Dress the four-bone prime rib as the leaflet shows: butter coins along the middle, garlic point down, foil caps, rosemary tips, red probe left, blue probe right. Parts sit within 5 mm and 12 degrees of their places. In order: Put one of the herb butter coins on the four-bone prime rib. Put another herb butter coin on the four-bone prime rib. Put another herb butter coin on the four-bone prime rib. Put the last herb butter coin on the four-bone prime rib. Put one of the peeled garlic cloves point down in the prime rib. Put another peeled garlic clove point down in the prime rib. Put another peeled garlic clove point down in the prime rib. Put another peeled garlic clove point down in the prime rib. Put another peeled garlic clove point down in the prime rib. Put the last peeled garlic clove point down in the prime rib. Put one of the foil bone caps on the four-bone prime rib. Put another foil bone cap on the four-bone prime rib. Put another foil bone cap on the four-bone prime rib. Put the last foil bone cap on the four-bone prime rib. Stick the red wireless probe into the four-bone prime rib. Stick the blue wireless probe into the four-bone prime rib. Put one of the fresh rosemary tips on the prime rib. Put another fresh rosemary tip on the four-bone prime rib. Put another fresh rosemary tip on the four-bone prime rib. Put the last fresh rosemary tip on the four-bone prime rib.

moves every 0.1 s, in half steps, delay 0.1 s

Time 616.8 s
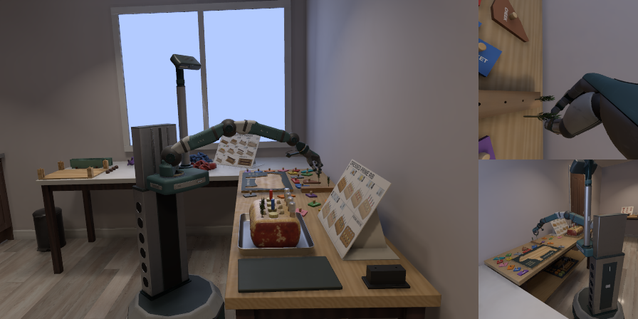C511 R607607711530586460580500560004t515532625i516557626m507545565e484538708

R443470414501512502500
R445470414501512502500
R445470414501514502500
R444470412501514502500
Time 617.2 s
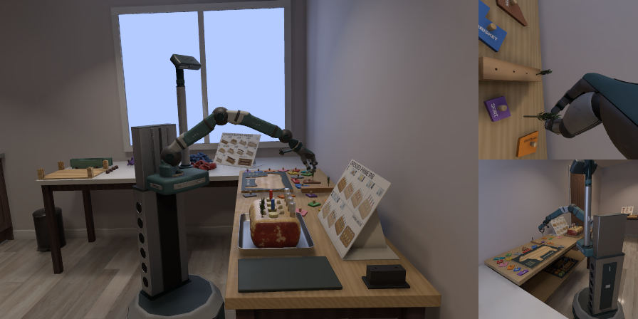C511 R595600693526587457586499552004t515532625i516557626m507545565e475524701

R443470410499514503500
R444470412498514501500
R445470414500514500500
R444470412501516502500
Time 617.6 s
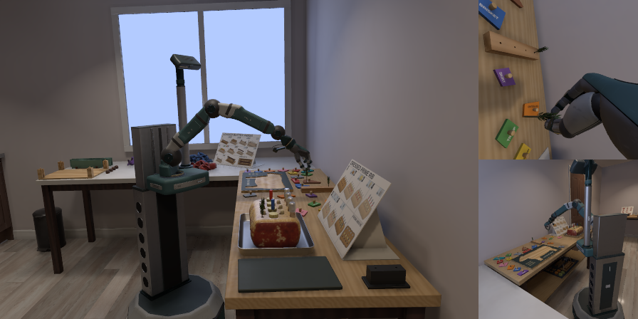C511 R583594675522586455591499543004t515532625i516557626m507545565e465514695

R444470412501516502500
R444470412499516503500
R442470411498516501500
R442470411500516500500
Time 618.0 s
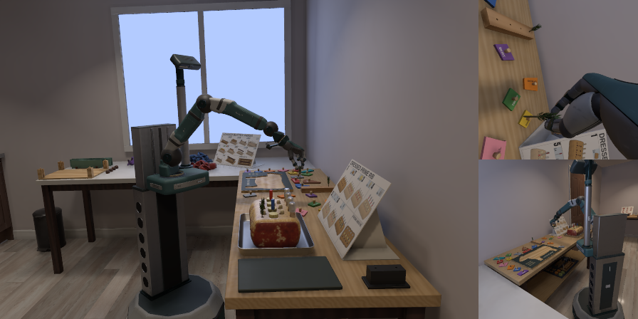C511 R571588657516587453595500532004t515532625i516557626m507545565e456508691

R444470412500518500500
R443470410501518502500
R443472410499518503500
R443470410498518501500
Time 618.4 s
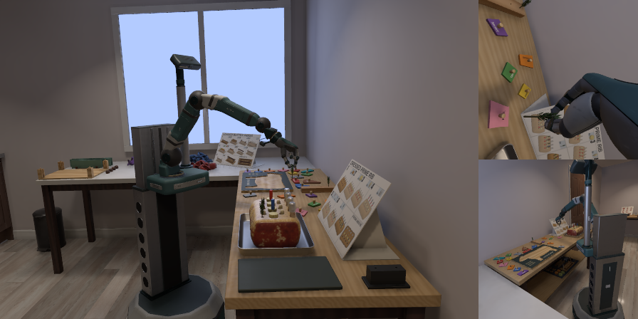C511 R558581639510587451598500519004t515532625i516557626m507545565e449504687

R443470413500518500500
R442470411500518500500
R443472410498518501500
R443476410498518501500
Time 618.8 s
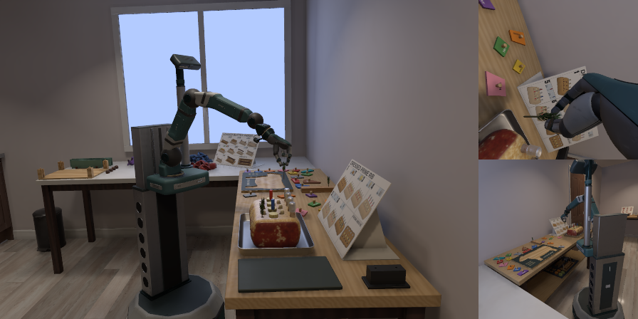C511 R546575620503587450600500506004t515532625i516557626m507545565e443502684

R441480409500518500500
R440484407500520500500
R440488407500520500500
R441496409498518501500
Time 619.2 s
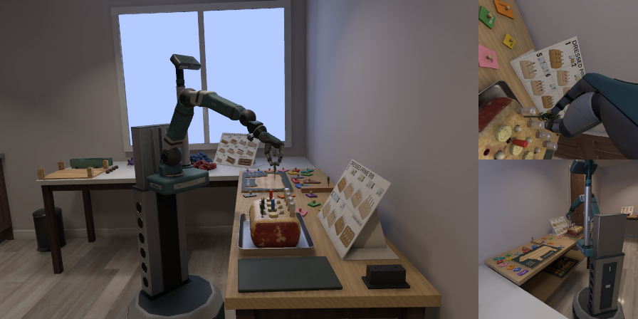C511 R534571601496587451600500491004t515532625i516557626m507545565e440502679

R441508409498518501500
R443522414500518500500
R452552430500514500500
R464572449498510501500
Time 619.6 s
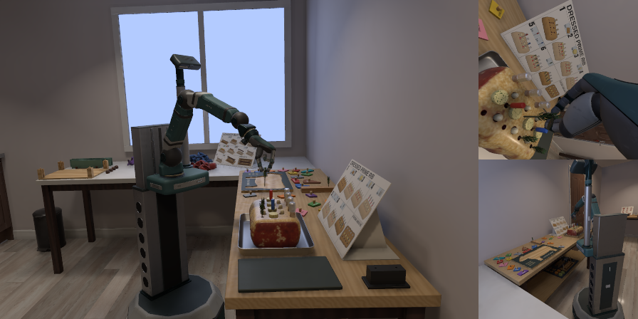C511 R523577584490587451598500479004t515532625i516557626m507545565e439504673

R480570470
R492552489
R496528497
hold
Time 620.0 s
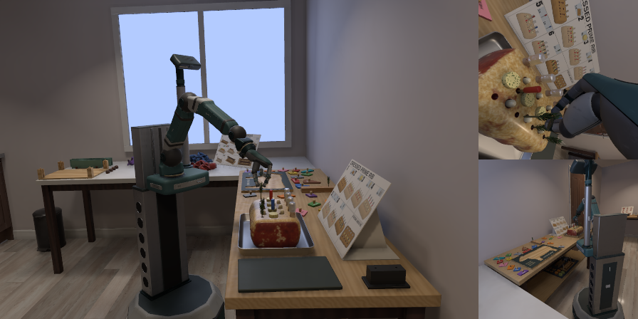C511 R520588581489587451597500477004t515532625i516557626m507545565e441507669

hold
Rt502508498
R500500500
R499504503
R499508507
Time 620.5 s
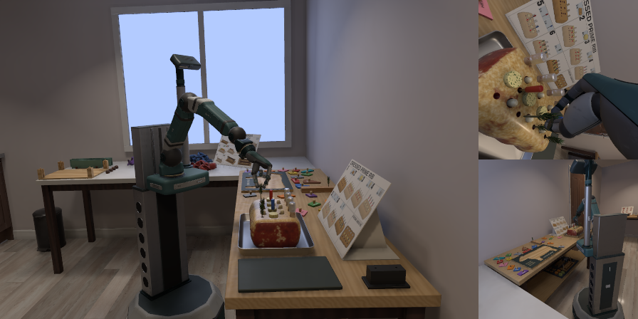C511 R520589581489586451597500477004t516532625i516557626m507545565e441507669

R497508508
R498506505
R501506502
R501508502
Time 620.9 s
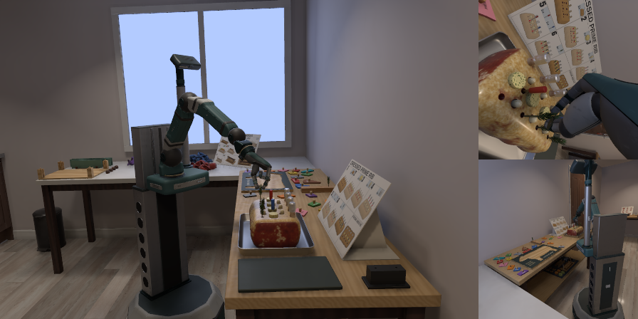C511 R520590582489587451597500477004t516532625i516557626m507545565e441507669

R500510500
R500510500
R500510500
R500510500
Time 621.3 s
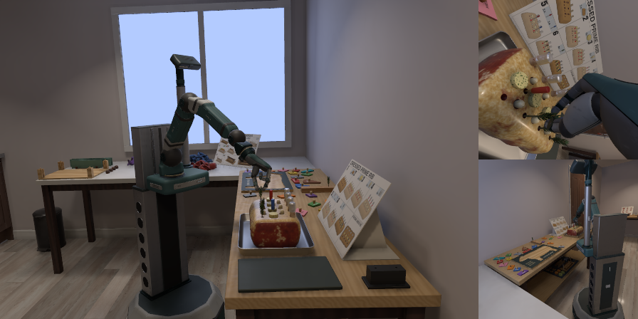C511 R520592582489587451597500477004t516532625i516557626m507545565e442507669

R500510500
hold
R500502500500500500500
hold
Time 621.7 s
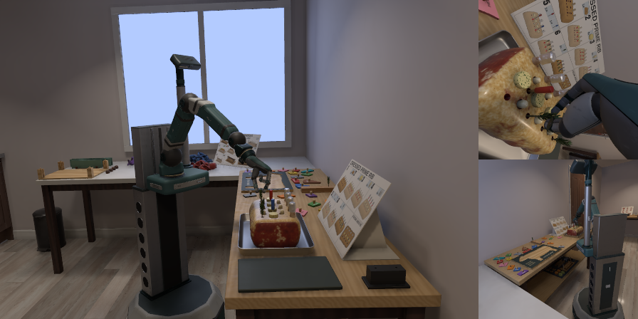C511 R520594582489587451597500478005t516532625i516557625m507545565e442508668

hold
R499506498
R500510496
R500516496
R500518496
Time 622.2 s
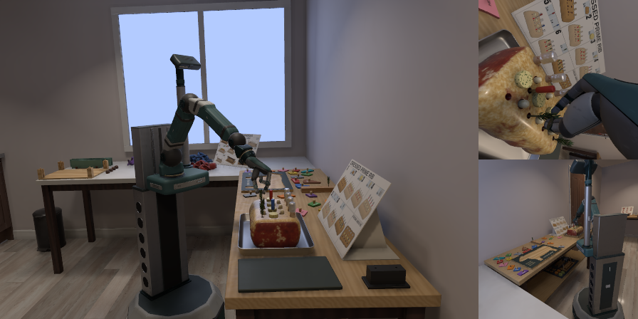C511 R520595581489586451597500477005t516532625i516557625m507545565e443509667

R500514496
R501508497t501506499i500495499
R499502498t500502500i500498500
Rt500499500i500501500
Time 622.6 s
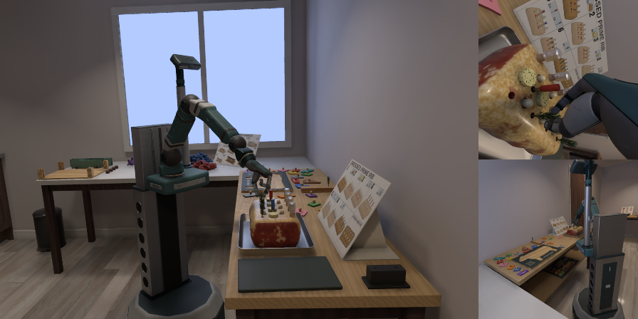C511 R520598581489586451597500477005t516532625i516558626m507545565e444509666

Rt500497500i500503500
Rt500495499i500505499
Rt500494499i499509499m500498503
Rt499498500i499507500m500498504
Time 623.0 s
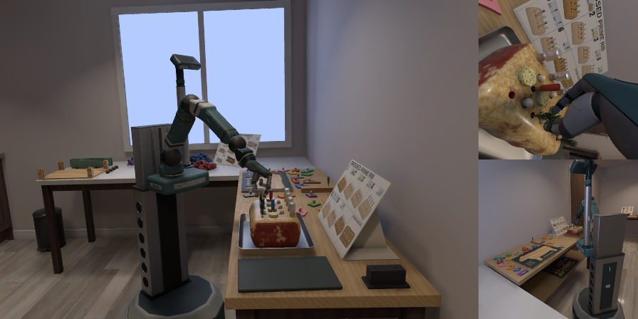C511 R520598581488586451597500477010t516528625i516561625m507545565e444509666

Ri499504500m500498505
Rt500502500m500501506
hold
hold
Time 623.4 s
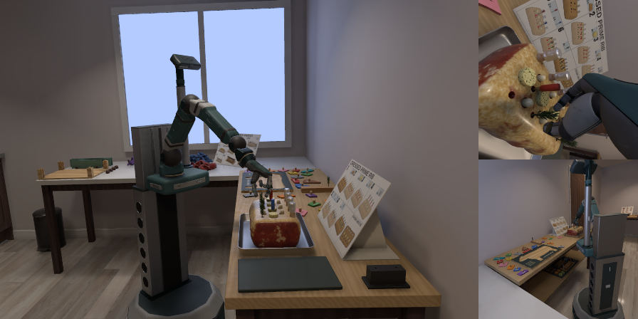C511 R520598581488586451597500477013t515527625i515567625m507543571e444509666

Rm499500502
hold
R500498500
R500488500m500500501
R500474500t500497500i500503500
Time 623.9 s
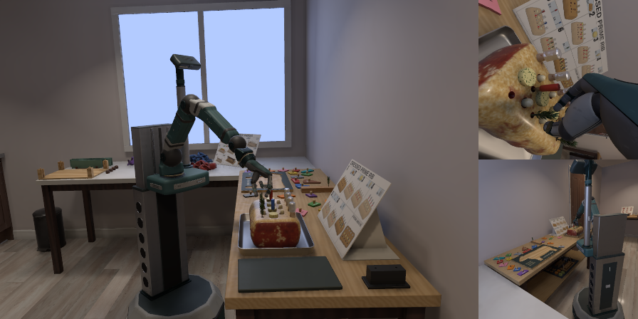C511 R520597580489586451597500477013t515527624i515567625m506543574e443509667

R501456502
R507448510498498501500
R527460538496488500500
R548482570493480499500
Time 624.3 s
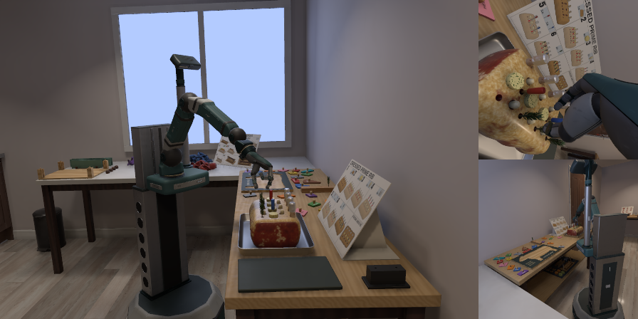C511 R522588584490586449598500481017t515525624i515569625m506543574e442506671

R559494586491476500500
R562500587491476500500
R564502586490476498500
R563504589492476497500
